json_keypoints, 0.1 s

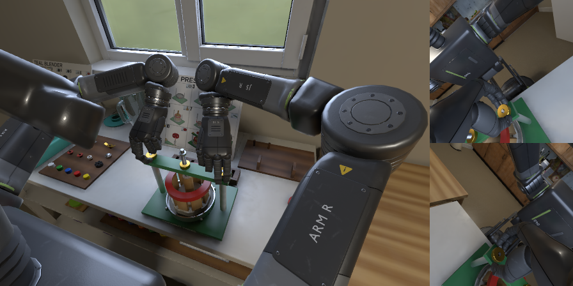R 424 -111 925, 0 0 -100, -95 -31 0, 34, tips 15 22 125, 23 72 125, 6 71 125, -10 40 66, -22 40 59. L 422 99 925, 0 1 -100, 100 -4 0, 20, tips 19 -29 124, 24 -63 125, 5 -64 125, -11 -43 56, -22 -42 51. Base. Camera 112 -221 1288, 71 29 -64, 35 -94 -4
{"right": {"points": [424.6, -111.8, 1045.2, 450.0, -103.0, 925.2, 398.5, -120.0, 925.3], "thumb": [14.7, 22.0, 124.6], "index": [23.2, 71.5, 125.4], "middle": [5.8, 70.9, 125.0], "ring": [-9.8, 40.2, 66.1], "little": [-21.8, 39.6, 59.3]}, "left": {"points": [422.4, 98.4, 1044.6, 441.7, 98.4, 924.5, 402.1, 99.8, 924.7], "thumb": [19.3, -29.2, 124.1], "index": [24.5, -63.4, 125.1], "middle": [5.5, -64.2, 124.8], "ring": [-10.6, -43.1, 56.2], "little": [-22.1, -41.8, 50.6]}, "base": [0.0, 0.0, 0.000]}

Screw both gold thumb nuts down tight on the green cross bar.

{"right": {"points": [424.9, -112.3, 1045.0, 450.4, -103.4, 925.0, 398.9, -120.5, 925.0], "thumb": [14.7, 21.7, 124.1], "middle": [5.8, 71.5, 125.0], "ring": [-9.8, 40.2, 65.9], "little": [-21.6, 39.6, 59.4]}, "left": {"points": [421.7, 97.5, 1045.4, 433.4, 96.4, 925.3, 409.3, 99.7, 925.4], "thumb": [15.1, -64.0, 108.2], "index": [21.1, -46.0, 118.4], "middle": [5.3, -49.5, 117.9], "ring": [-10.8, -43.3, 56.1], "little": [-21.7, -41.8, 50.5]}, "base": [0.0, -0.1, 0.000]}
